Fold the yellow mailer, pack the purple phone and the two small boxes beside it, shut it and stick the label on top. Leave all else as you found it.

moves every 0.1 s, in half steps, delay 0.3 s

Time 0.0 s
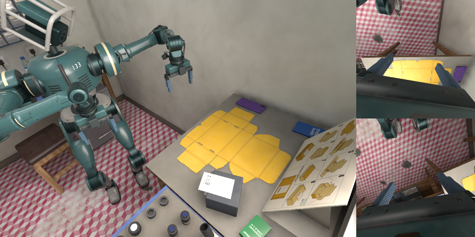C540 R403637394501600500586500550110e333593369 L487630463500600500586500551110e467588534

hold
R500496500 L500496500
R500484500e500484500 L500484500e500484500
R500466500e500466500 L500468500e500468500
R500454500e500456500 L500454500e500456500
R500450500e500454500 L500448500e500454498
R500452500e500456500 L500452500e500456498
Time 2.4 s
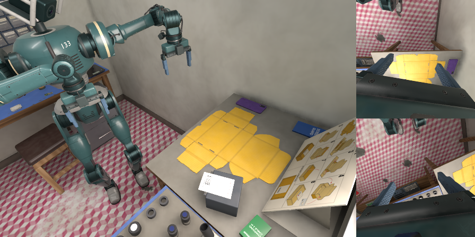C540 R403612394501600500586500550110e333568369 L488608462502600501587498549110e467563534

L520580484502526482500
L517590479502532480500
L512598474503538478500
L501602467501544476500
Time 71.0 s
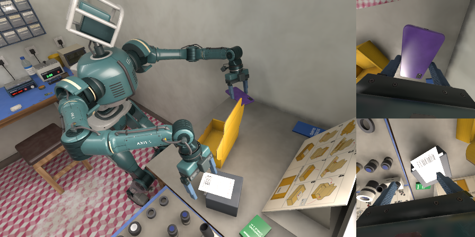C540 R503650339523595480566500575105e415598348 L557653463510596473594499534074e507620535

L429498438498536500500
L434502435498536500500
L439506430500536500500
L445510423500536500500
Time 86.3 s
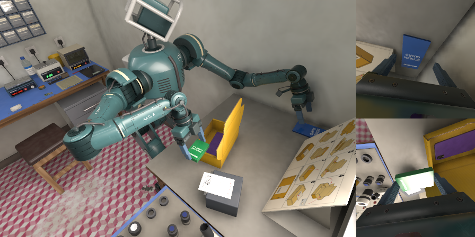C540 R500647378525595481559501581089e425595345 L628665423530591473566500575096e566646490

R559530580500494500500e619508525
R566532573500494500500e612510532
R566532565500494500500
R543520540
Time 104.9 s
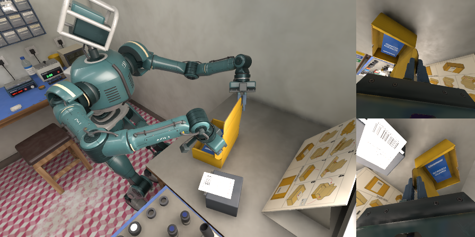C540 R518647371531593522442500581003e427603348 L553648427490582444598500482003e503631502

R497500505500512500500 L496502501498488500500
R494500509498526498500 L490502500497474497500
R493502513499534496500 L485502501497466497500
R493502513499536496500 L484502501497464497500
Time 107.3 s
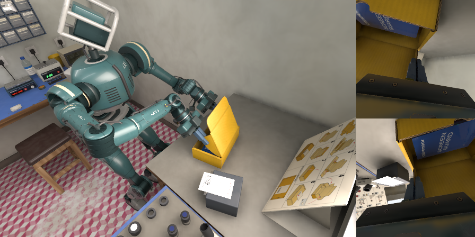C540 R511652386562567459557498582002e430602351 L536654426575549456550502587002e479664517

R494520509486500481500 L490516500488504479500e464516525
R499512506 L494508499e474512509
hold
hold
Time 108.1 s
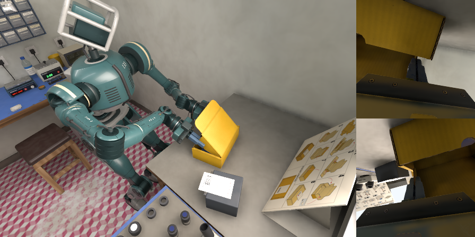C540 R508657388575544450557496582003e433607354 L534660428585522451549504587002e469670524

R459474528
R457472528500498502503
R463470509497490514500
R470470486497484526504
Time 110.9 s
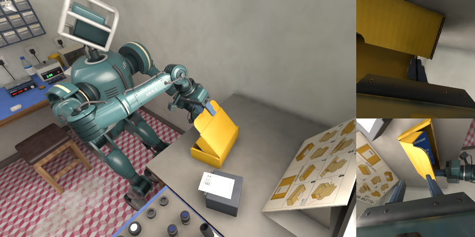C540 R516624403546588512429528565052e430583355 L533660427584523450550504586002e469669524

R519540553498494500500
R493544525
R484546509
R487552505 L500500500
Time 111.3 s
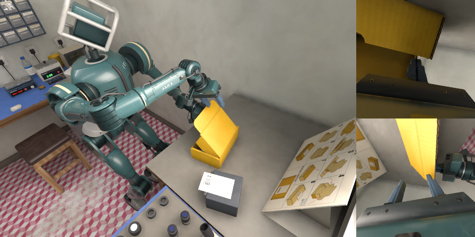C540 R525628417544588516420530551055e439586366 L533660427584523450551504586002e469669524

R496558499
R508558491e501520496
R520550484
R529542478
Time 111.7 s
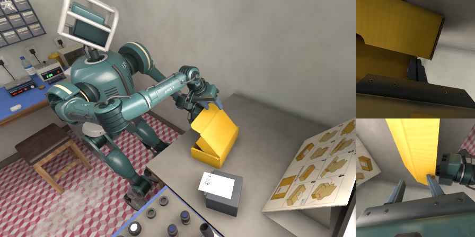C540 R522637420544588517419530551056e439591364 L533660427584522450550504586002e469670525

R539530471
R539518471
R527508479
R510504490
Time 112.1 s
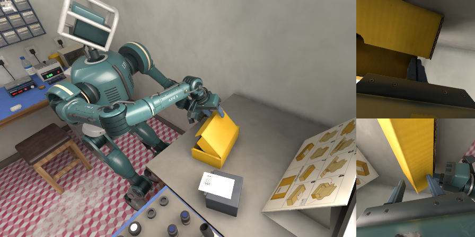C540 R526646417543589517419530551056e441595365 L533660427584523451550503587002e469669524

R487498505
R468490518 L496500499498500500511
R463476521
R468466518 L493502503500502500500
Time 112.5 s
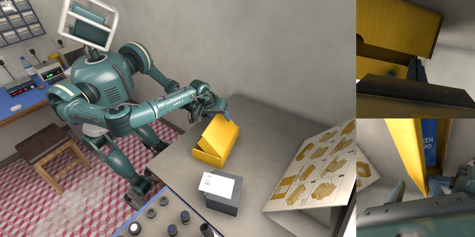C540 R530648415543589517419530551056e441596366 L533660427584523451550503587002e469669524

R479478510 L481504514502504500500
L466504526504506501497
L471502533507510504500
L489502534512514511495
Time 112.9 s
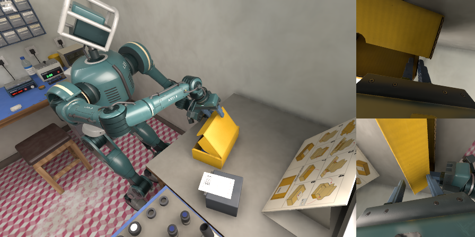C540 R523643419544588516420531551056e439592363 L532660428584523450550503586013e468670526

L508502528515518517500
L521502519517520518494
R500500500 L531502496512514513500
L536504477505506507500
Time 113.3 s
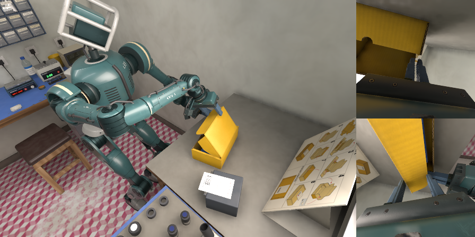C540 R522642419544588516420531551056e439592363 L528660435578531445557501582006e471663537

L522514474
L508522483500502500500
L499518494
hold
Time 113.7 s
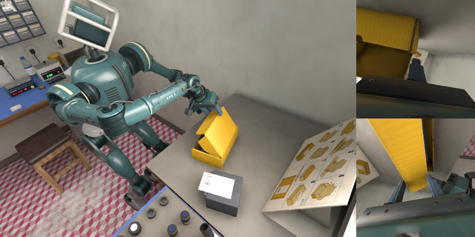C540 R522642419544588516420531551056e439592363 L534661433570540441564500577000e478659535

hold
L500508500
L500510500
L500512500
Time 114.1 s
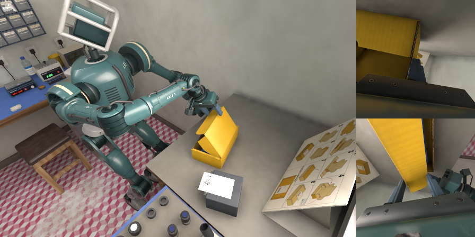C540 R522642419544588516420531551056e439592363 L535663431570540441565500576000e477659535

hold
hold
R501518494500496500500e500504498
R502536490500494500500e497512493
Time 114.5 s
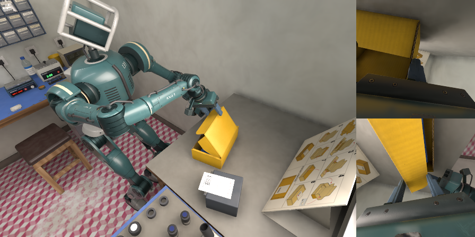C540 R522642419544588516420531551056e439592363 L535664431570539440565500576000e477660535

R504548489500496500500
R506550491
R505550495
R503552497
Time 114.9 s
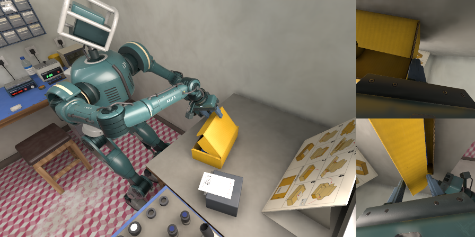C540 R523647418544588518418531549056e439595362 L535664431570539440565500576000e477660535

R502552498500500502497
R500550498501500504510
R498536502507500514509
R493516503512500521517
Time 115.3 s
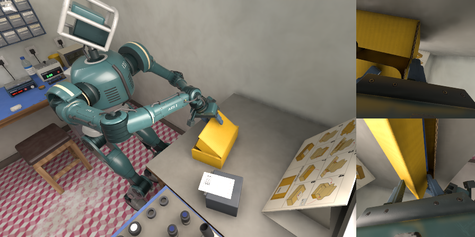C540 R523657418544588518418532548054e439600362 L535664431570539440565500576000e477660535

R491506504513500523500
R491510506513500523514
R491520506510500519500
R491528506507500514500
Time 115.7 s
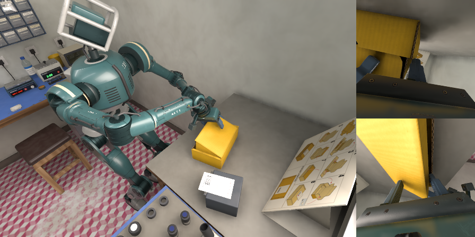C540 R522660418534591524415519550074e441603364 L535664431570539440565500576000e477660535

R493532505504500509500e505512507
R495532503
R498522502
R498512502
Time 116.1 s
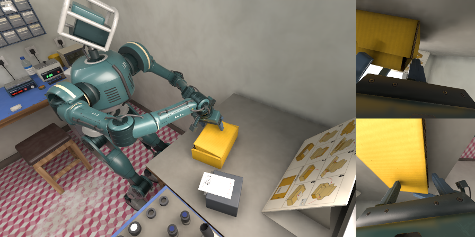C540 R520664419526592528414508551082e442606365 L535664431570539440565500576000e477660535

hold
hold
R496486499
R493462496 L500508500
R480442479 L498490498503500503500
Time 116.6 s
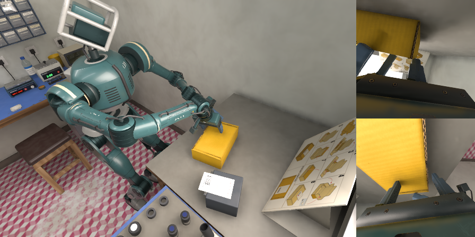C540 R520666419526592528414508551082e442607365 L535664431570539440565500576000e477660535

R463442462497500497493 L499474496508504502500e527478498
R457456444489500485500 L499466487513514497500
R456478436481500475488e442460437 L499474484519522496500
R461492434477502473500 L500484480524526495500
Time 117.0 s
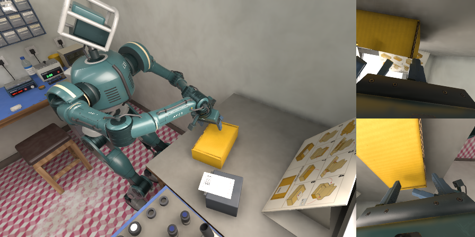C540 R516657417525593528414508551082e437602359 L534662431569541440565500576000e479658535

R465496435475500472493 L499486477524528495500
R464498437476500470500 L499488477522528494500
R464500437476500470493 L500488480522526494500
R465500435475500472500 L499488477524526495500
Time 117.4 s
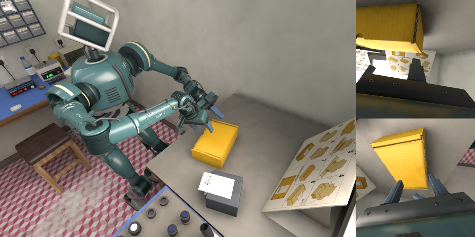C540 R508652403542589515418531549063e424595346 L534657427561548436577487563000e488649533

R467498436475500472493 L499488477524526495500
R467498436476500470500 L497486477524528495500
R467500436476500470493 L499486477524526495500
R467498436476500470500 L499488477522526494500
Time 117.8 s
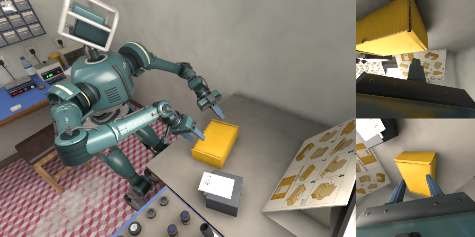C540 R500652389561579499428556540049e411595337 L534654422549557434587474543000e495642529

R467498436476502470493e430522475 L499488477522528494500
R465498435476502470500 L501488478524526495500
R467498436476500470493 L499488477524526495500
R467498436476500470500 L499488477524526495500
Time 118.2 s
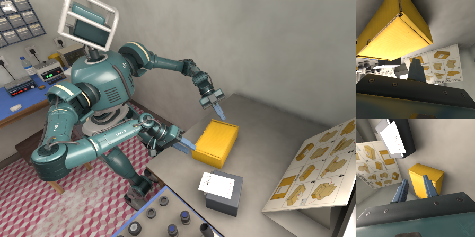C540 R492651375577562486443577529035e395600331 L533651417539566436592465519000e500635523

R468496440475500472500 L499486477522526494500
R479498463483500482500 L499486477522526494500
L499488477524528495500
L501488478524526495500
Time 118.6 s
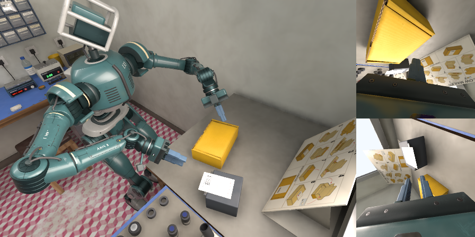C540 R485651361589540477462592514025e379607328 L533648412529576442592461494000e504629514

L498488479522526494500
L499488477522526494500
L500488480522524494500
L501492488513516495500
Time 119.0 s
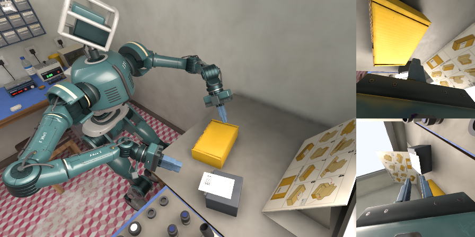C540 R483651358591534475467594509025e377608328 L533646407521585451586460469000e506622503

hold
L500500500500500500500
hold
R502502498500500498500
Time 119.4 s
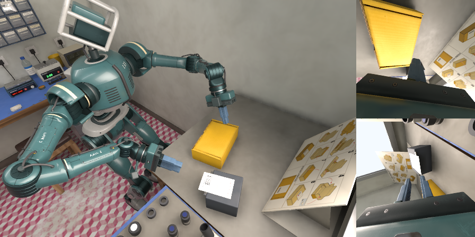C540 R483651358591534475467594509025e377608328 L533644404517590459579462451000e507618496

R515516495497500487500
R530530492493502476503
R537536491492502472500
R538536494490500469500e543548511
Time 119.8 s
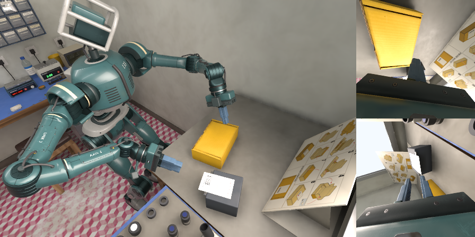C540 R484651358591532475469595509025e378610329 L533644404517590459579463452000e507618496

R540534492490500471500
R543530491493500476500
R543518489495500485500
R541508488497500493500
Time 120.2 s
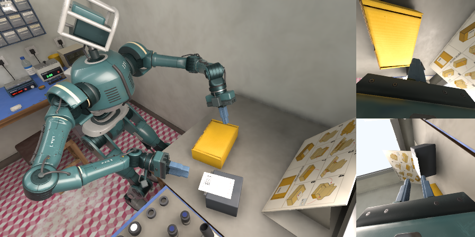C540 R492659356596511473490599503028e387621331 L533644404517590459579463452000e507618496

R539504488
R533502491
R520500494
hold
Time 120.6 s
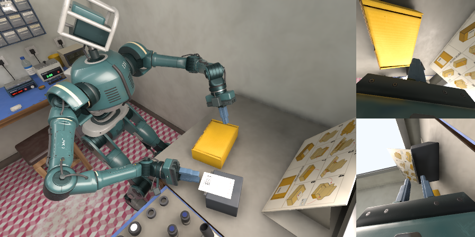C540 R502663354596500472500600500028e394626334 L533644404517590459579463452000e507618496

hold
R498500500500500500495
hold
R500500500500500500495
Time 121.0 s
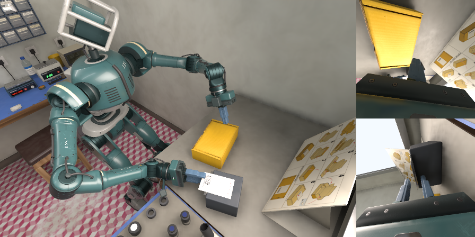C540 R505663352596500472500600500028e396626334 L533644404517590459579463452000e507618496

R500500500500500500495
hold
R500500500500500500495
hold
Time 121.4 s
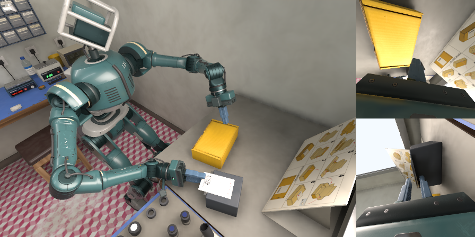C540 R505663352596500472500600500018e396626334 L533644404517590459579463452000e507618496

R500500500500500500496
hold
R500500500500500500497
hold
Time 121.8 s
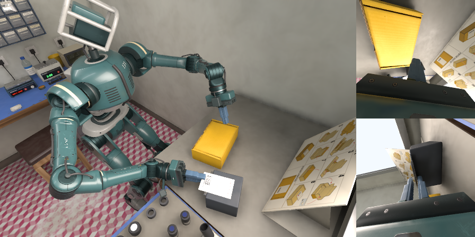C540 R505663352596500472500600500007e395626334 L533644404517590459579463452000e507618496

hold
hold
hold
hold
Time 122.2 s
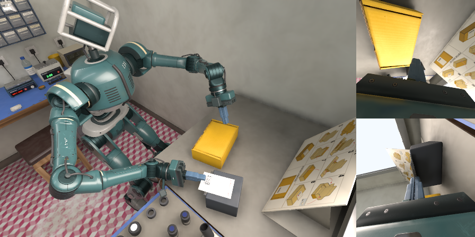C540 R505663352596500472500600500000e395626334 L533644404517589459579463452000e507618496

hold
hold
hold
hold
hold
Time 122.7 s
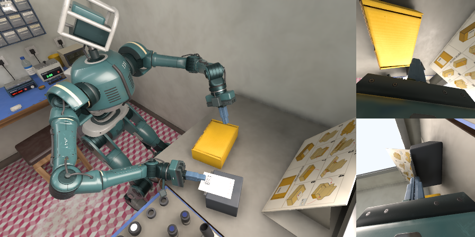C540 R505663352596500472500600500000e395626334 L533644404517589459579463452000e507618496

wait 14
R500502500500500500500
hold
hold
hold
hold
hold
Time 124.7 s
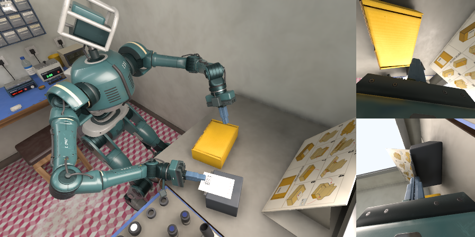C540 R505663352596500472500600500000e396626334 L533644404517589459579463452000e507618496

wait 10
R500498502
R495488503503500507500
R488476508504500511500
R479464514e484470488
R474460519e484476490
R469460530e485482493
R471460543500502498500
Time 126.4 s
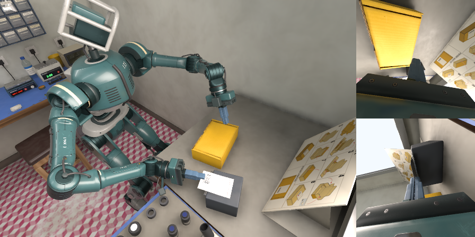C540 R503659354596505472495600502000e393622332 L533644404517589459579463452000e507618496

R489468563498506498500
R508480579498510498500
R519492592500512498500e590530537
R525496595500512498500e598534549
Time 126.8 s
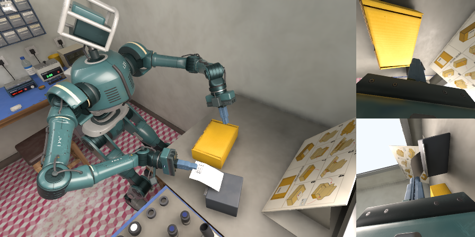C540 R497651361596504471496600502000e393620332 L533644404517589459579463452000e507618496

R529498594498512500500e597536561
R532502593500512500500e592536568
R536504589500508500500e582532575
R541512586500504500500e572528576
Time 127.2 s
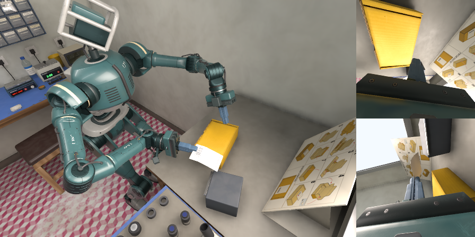C540 R501649381593503463497600502000e413627342 L533644404517590459579463452000e507618496

R547514586e563526579
R547516579e552522574
R527510547
R509504516
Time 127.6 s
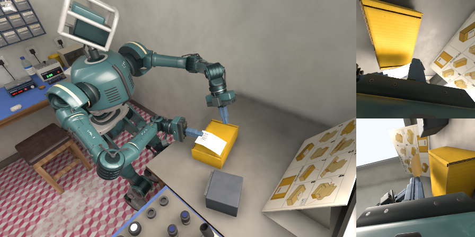C540 R509651401591503458497600502000e430634359 L533644404517590459579463452000e507618496

hold
hold
R498512500 L494516482
R496524501 L487532465
